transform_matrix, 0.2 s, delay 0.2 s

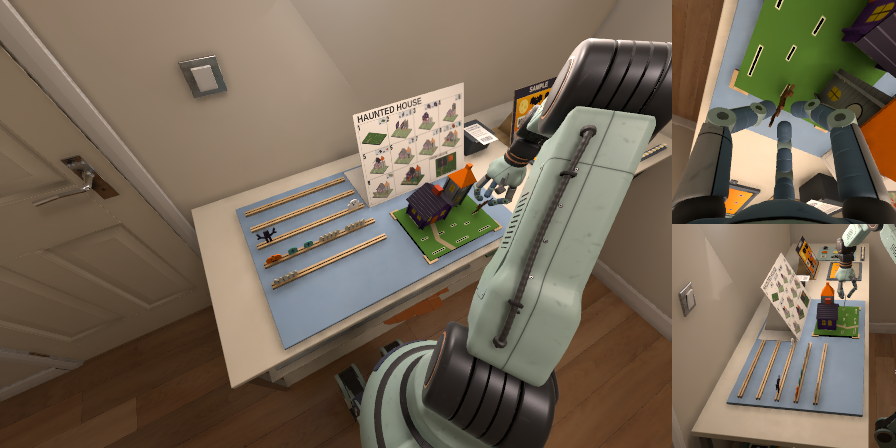R 295 -474 102, 1 1 -100, 100 0 1, 19, tips 0 -19 146, 15 9 146, -14 9 146. Base. Camera 37 177 709, 51 -26 -82, -45 -89 0
matrix: -0.002 1.000 0.008 0.295 1.000 0.002 0.014 -0.474 0.014 0.008 -1.000 0.102; gripper: 0.019; thumb: 0.000 -0.019 0.146; index: 0.015 0.009 0.146; middle: -0.014 0.009 0.146
base: 0.000 0.000 0.000

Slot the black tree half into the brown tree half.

matrix: -0.001 1.000 0.007 0.306 0.998 0.000 0.064 -0.442 0.064 0.007 -0.998 0.171; gripper: 0.021
